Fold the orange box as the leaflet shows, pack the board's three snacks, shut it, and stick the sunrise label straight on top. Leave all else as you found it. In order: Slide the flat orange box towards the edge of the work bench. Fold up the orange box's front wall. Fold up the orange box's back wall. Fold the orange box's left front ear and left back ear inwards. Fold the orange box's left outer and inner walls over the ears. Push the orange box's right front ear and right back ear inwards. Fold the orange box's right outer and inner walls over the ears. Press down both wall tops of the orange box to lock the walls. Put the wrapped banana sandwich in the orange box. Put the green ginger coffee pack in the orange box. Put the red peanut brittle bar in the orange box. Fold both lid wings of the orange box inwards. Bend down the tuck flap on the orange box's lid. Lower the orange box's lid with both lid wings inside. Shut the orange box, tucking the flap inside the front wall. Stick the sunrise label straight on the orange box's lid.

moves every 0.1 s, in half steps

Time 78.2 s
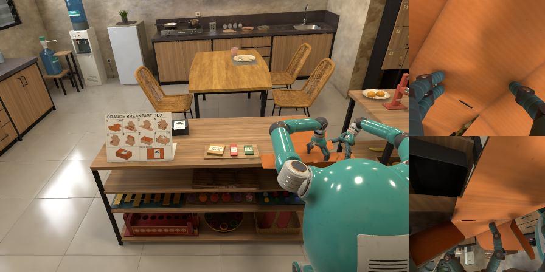C533 R675749570434569471534493406126t500403630i512596633m488596633e730696516 L650749567510599505442502581096t500557645i512445646m488443647e579679530

hold
R518504507500498503500
R536506509498498506500 L502524501
R544508510498498506500 L501512498498502499500
R538506511498498506500t500501500 L503498497501500496500
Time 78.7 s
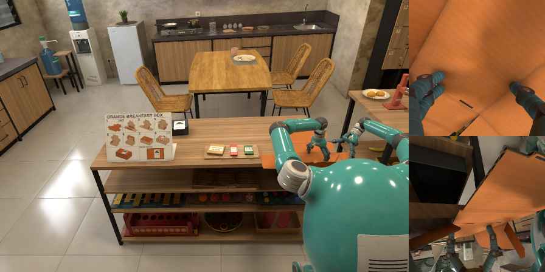C533 R682750572432566469536493407126t500402630i512596633m488596633e728697516 L650749567511599505442502581097t500558645i512445647m488443647e579679530

R523502506 L503492497506492489500
L505488497513482482500
L505494494515480479500t500501500m500499500e462486499
R500502500 L504504495513482482500e467492499
L504510498507488488500
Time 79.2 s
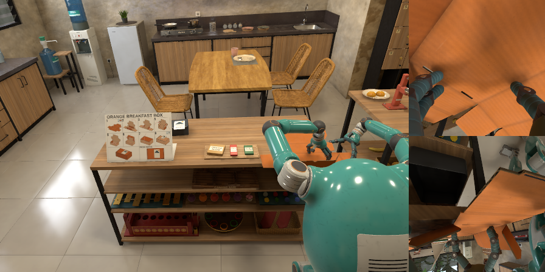C533 R684750572431565468536493407126t500403630i512596633m488596633e726697517 L651748566524595519431503572100t500559645i512443647m488442647e570676530

R497502500 L503518500
R476500501 L500518500
R453502503501500498500 L498524499i500499500
R445504507 L498526499i500499500
R450504508500498497500 Lt500499501
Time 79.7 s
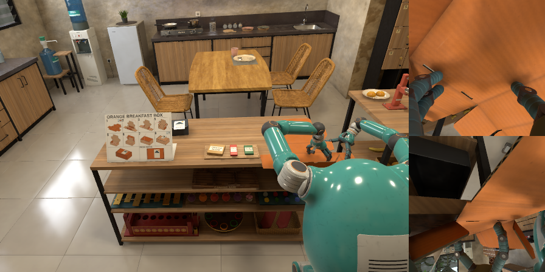C533 R676750573432566469536493407126t500403630i512596633m488596633e724697518 L652749566525595520430503571100t500560645i512442646m488442647e569677530

R455504504
R462500502500498500500
R469494500500496503500
R474488497502494504500t500499500 Lt500498501
R484482492501496506500 Lt500497501i500498501
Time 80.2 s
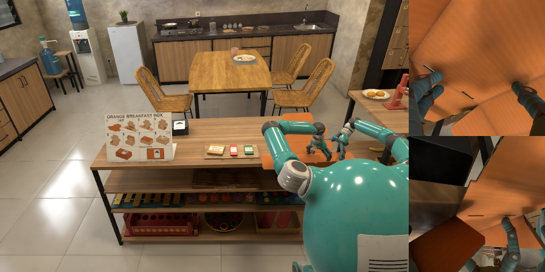C533 R667749572432566468537493408126t500403630i512596633m488596633e722698519 L652749566525595520429503571101t500561645i512443646m488442647e569677530

R495478488501496508500
R500480484502494510500 L498526499t500497501
R501482480504494511500 Lt500496501
R502486476507494514500
R503492471511492515500 Li500498501
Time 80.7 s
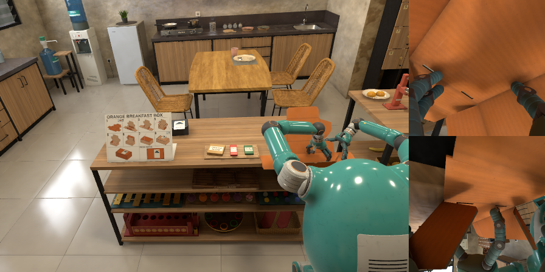C533 R667744568427560467540499408126t500402630i512596633m488596633e730698515 L652749566525595520429503571101t500560645i512442647m488442647e569677530

R500498469513496513500
R496502471511502512500t500502501 Li500498500
R494508469512506510500e551502464 Li500499500
R493510471512508507500
R497508482t500503502
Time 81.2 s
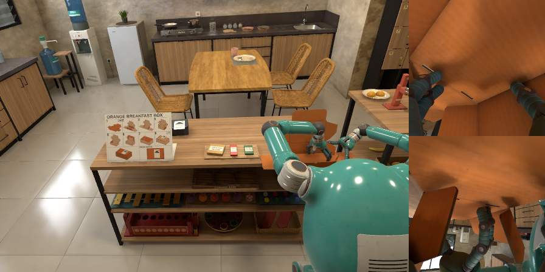C533 R666745559420555477536513408126t500401628i512596633m488596633e743699506 L652749566525595521429503571100t500559646i512442647m488442647e569677530

R501504493t500503503
Rt500504503
hold
R498504499500502500500t500504503
R490502497498512506500
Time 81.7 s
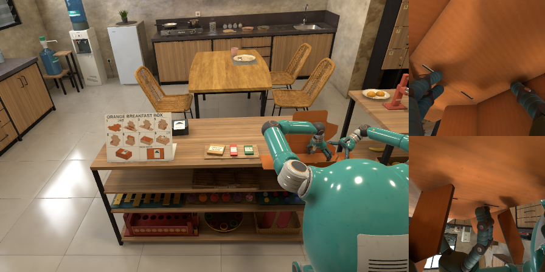C533 R665745559419555479534514407126t500403629i512596633m488596633e744699505 L652749566525595521429503571100t500559646i512442646m488442647e569677530

R478502495495522512500
R477498494493526515500t500504503
R478496492489524517500t500501501i500495503m500495503
R479496493487524518500t500499500i500488509m500488509
R481496495489524517500t500499499i500488508m500488508
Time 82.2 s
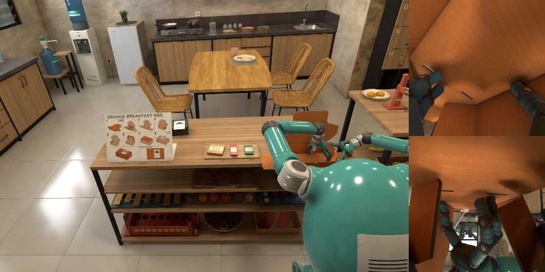C533 R660743558409542494511509401126t500402629i512592635m488592635e750703498 L652749566525595521429503571100t500559646i512442646m488442647e569677530

R488498495494514511500i500490507m500493505
Rt500502502i500497501m500498501
Rt500507506i500496502m500496502
Rt500508506
hold
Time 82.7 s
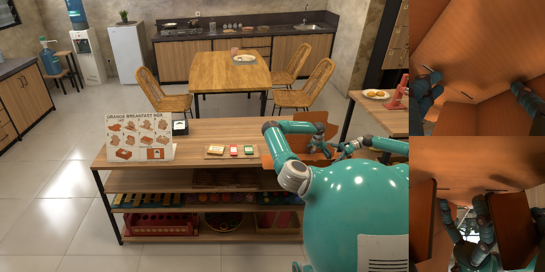C533 R659742558407537499504507400126t500402629i512582642m488586639e752704496 L652749566524595521429503571100t500559646i512442646m488442647e569677530

Rt500506504
Rm500498501
Rt500504503
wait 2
R496502502
R496502505
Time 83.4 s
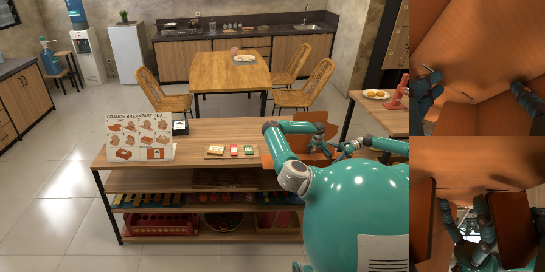C533 R659742558407537499504507400126t500403630i512581642m488585640e752704496 L652749566525595521429503571100t500559646i512442646m488442647e569677530

R498504506
R496504507
R496504507
R496504507 Li500499501
Ri500499500
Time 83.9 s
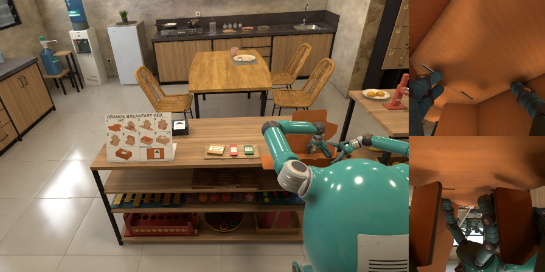C533 R659742559407537499504507400126t500404631i512582642m488585640e751705497 L652749566525595521429503571100t500559646i512442647m488442647e569677530

hold
Rt500502502i500498501m500499501 Lt500497500
Ri500498501
Ri500497501m500499500
R497504503
R496504505m500499500
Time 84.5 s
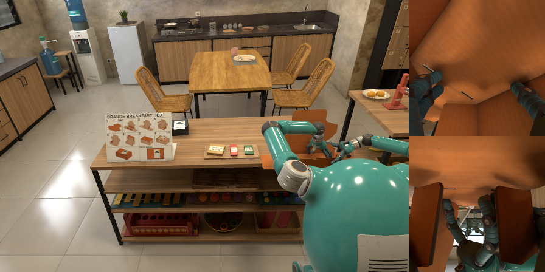C533 R659742560407537499504507400126t500404631i512581642m488585640e751705497 L652749566525595520429504571100t500559645i512442647m488442647e569677530

R496504507
Lt500497501
R498502506t500502501i500497502m500496502
R498502506i500496502
Rt500501501m500497502 Lt500497502
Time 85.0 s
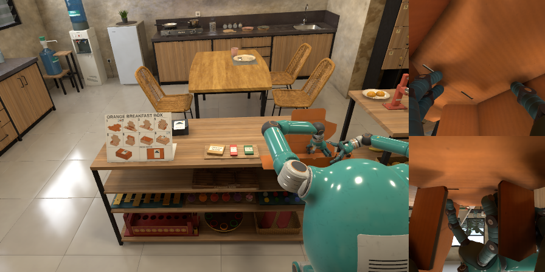C533 R659742561407537499504507400126t500404631i512582642m488583640e750705498 L652749566525595520429504571100t500559645i512442647m488442647e569677530

Rm500499501
Li500499500
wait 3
Li500499500
hold
hold
Lt500497500
hold
Li500500501
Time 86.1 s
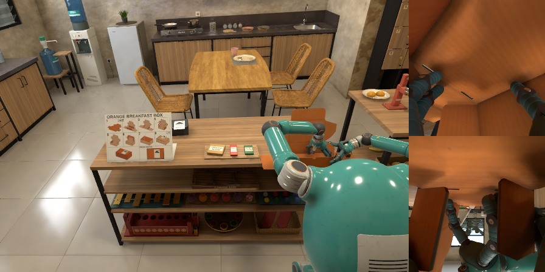C533 R659742561407537499504507400126t500403630i512581642m488583641e750705498 L652749566524595521429503571100t500559645i512442646m488442647e569677530

hold
hold
Rt500501500i500498501m500501500
Rt500501500i500500501m500501500
Rt500498499i500502499m500501499
Rt500498499m500501499
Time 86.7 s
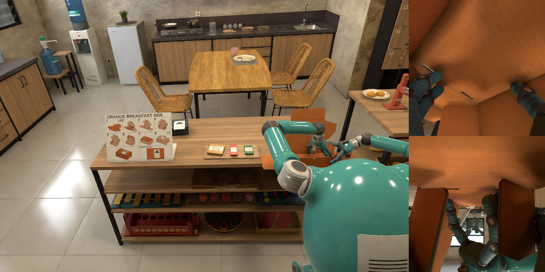C533 R659742561407537499504507400126t500402629i512583641m488584640e750705498 L652749566525595520429503571100t500559645i512442646m488442647e569677530

R497504503
R497504503500500500500t500505503i500496502m500496502
Rm500495503
Rt500505504
Ri500496502
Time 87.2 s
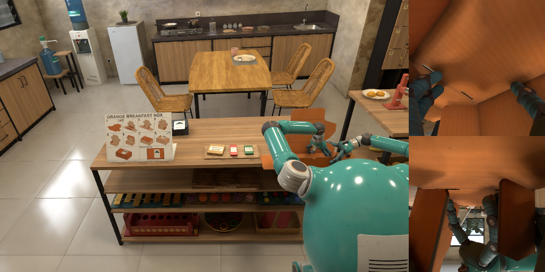C533 R658742561407537499504507400126t500403630i512582642m488582641e750705498 L652749566525595520429503571100t500559645i512442646m488442647e569677530

Rm500498501 Lt500496502
hold
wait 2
Rt500501501i500498501m500499501
Rt500500499i500500501m500500501
Rt500498499i500502499m500502499
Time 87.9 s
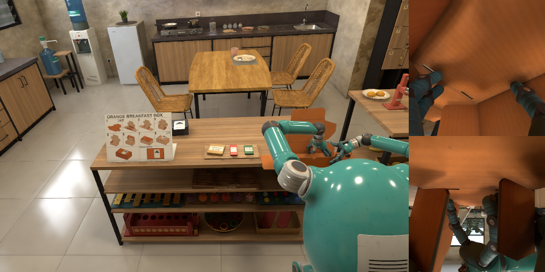C533 R658742561407537499504507400126t500403629i512582642m488583641e750705498 L652749566524595521429503571100t500559646i512442647m488442647e569677530

Rt500498499 Lt500497501
Lt500497500
Rt500501500
R500502503t500504503i500496502m500495503
Li500501501
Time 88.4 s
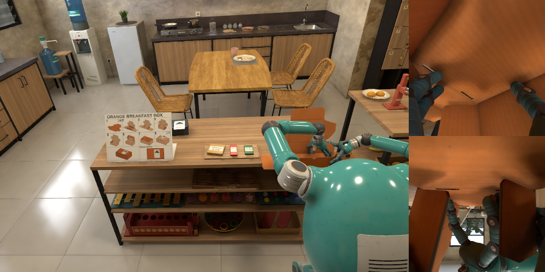C533 R658742561407537499504507400126t500400627i512584641m488585640e750705498 L652749566525595520429503571100t500559645i512442647m488442647e569677530

Rm500494503
Rt500504503i500496502
hold
hold
hold
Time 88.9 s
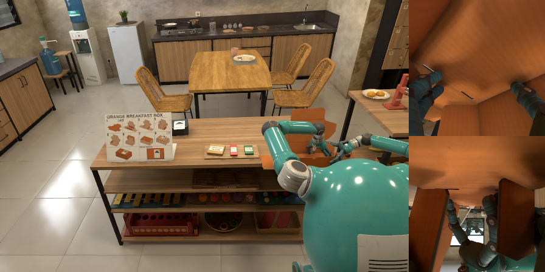C533 R658742561407537499504507400126t500403629i512581642m488582642e750705498 L652749566525595520429503571100t500559645i512442647m488442647e569677530

hold
Rt500501501i500498501m500499501 Lt500496501
Rt500499500i500500501m500500501
Rt500498499i500502499m500501499
Rt500498499m500501499
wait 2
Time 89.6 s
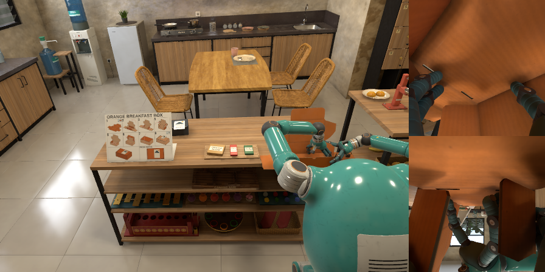C533 R658742561407537499504507400126t500399627i512584641m488584640e750705498 L652749566525595520429503571100t500559645i512442647m488442647e569677530

Rt500504503i500495502m500496502
Rt500505503
Li500501500
Rt500504503i500496502m500496502
hold
Rt500502502
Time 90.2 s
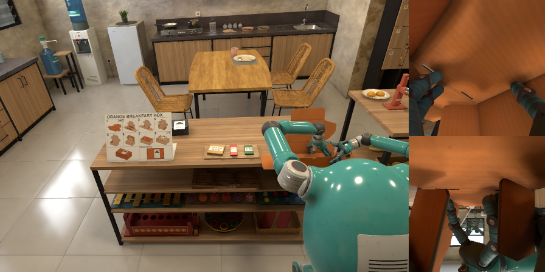C533 R658742561407537499504507400126t500402629i512581642m488582641e750705498 L652749566525595521429503571100t500559645i512442646m488442647e569677530

Li500501501
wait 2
Rt500501501i500498501m500499501
Rt500501500i500500501m500500501
Rt500498499i500502499m500502499
Rt500498499
hold
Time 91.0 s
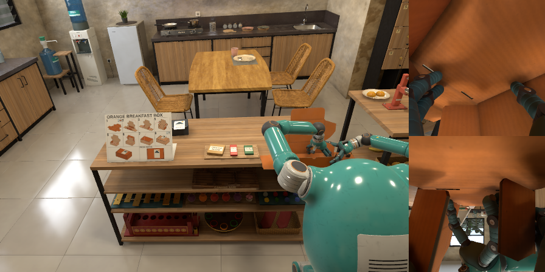C533 R658742561407537499504507400126t500400627i512583641m488584640e750705498 L652749566525595521429503571100t500559645i512442646m488442647e569677530

hold
Rt500504502i500497501m500496502 Li500501502
Rt500505503i500496502m500495503
Rt500504503
Ri500496502m500496502
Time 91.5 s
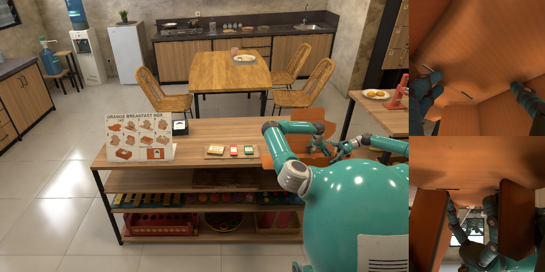C533 R658742561407537499504507400126t500402628i512582641m488583641e750705498 L652749566525595520429503571100t500559645i512442647m488442647e569677530

Rt500502502i500496502m500495502
Rm500496502
Rt500503502
Li500501500
hold
hold
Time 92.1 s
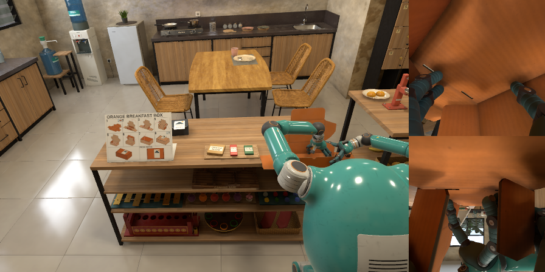C533 R659742561407537499504507400126t500403629i512581642m488582642e750705498 L652749566525595520429503571100t500559645i512442647m488442647e569677530

Rt500501501i500498501m500498501
Rt500499500i500501500m500501500
Rt500498499i500502499m500502499
Rt500498499
hold
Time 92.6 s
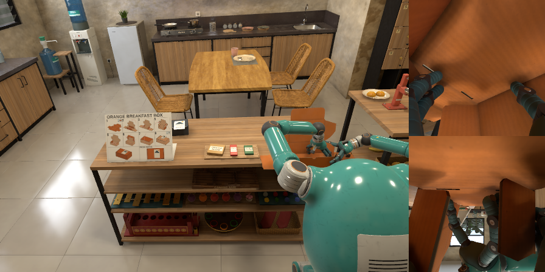C533 R658742561407537499504507400126t500400627i512583641m488585641e750705498 L652749566525595520429503571100t500559645i512442647m488442647e569677530

hold
Rt500504503i500497502m500495503 Lt500496502
Rt500505504i500496502m500494503
hold
Rt500504503i500496502 Lt500496501
Rm500496502
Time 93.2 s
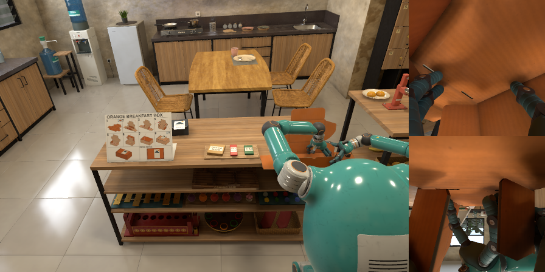C533 R659742561407537499504507400126t500402629i512582642m488582642e750705498 L652749566524595521429503571100t500559646i512442647m488442647e569677530

hold
Rm500496502
hold
Lt500496500
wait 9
Rt500501501i500498501m500498501
Rt500501500i500500501m500500501
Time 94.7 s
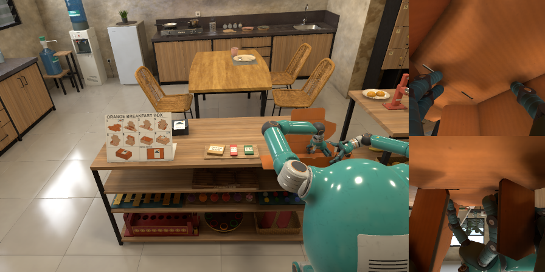C533 R659742561407537499504507400126t500403629i512582642m488582642e750705498 L652749566525595520429503571100t500559645i512442646m488442647e569677530

Rt500503503i500497502m500496502 Lt500496501
Ri500496502
Rt500504503i500494502m500493503
Rt500504503i500495502m500495502
hold
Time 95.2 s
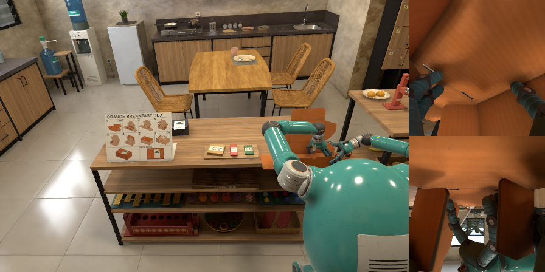C533 R659742561407537499504507400126t500403630i512581642m488581642e750705498 L652749566525595520429503571100t500559645i512442646m488442647e569677530

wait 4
Lt500496502
hold
hold
Lt500496501
hold
hold
R497502497
R496502489
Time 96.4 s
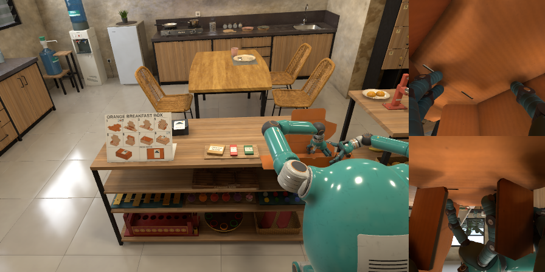C533 R659742560407537499504507400126t500404630i512580643m488580643e750705497 L652749566524595521429503571100t500559646i512442646m488442647e569677530

R496504486
R496504483
R496504483m500499501
R496504483 Lt500497500
R496502486t500504503 Li500501501
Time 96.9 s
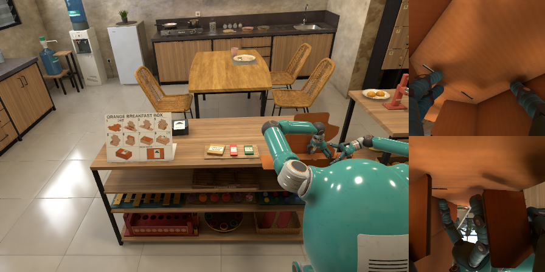C533 R658742557407537500503507400126t500402629i512578644m488579643e752704495 L652749566524595521429503571100t500559646i512442646m488442647e569677530

Rt500505504
Rm500501500
Rt500506505
Rt500507505
Lt500498501
Rm500499500
R495504496
hold
hold
R497504497 Lt500498501
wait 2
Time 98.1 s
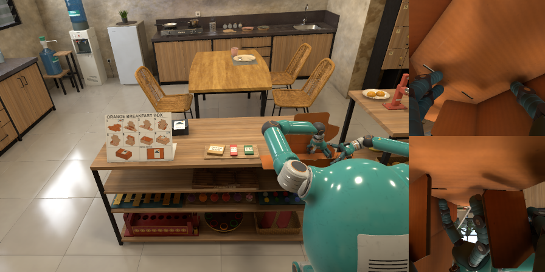C533 R658742557407537500503507400126t500403629i512578644m488580643e752704495 L652749566525595521429503571100t500559646i512442647m488442647e569677530

R496504499
hold
R497502500 Li500500501
Lt500499500
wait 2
Rt500502502 Lt500499501
Rt500499500m500500501
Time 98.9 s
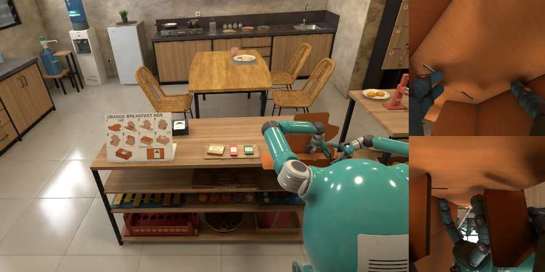C533 R658742557407537500503507400126t500404630i512578644m488580643e752704495 L652749566525595520429503571100t500559645i512443647m488442647e569677530

Rt500498499i500495503m500501500 Li500499501
Ri500491503
Ri500491502
Ri500491501
Rt500507505i500497502m500493503 Li500499500
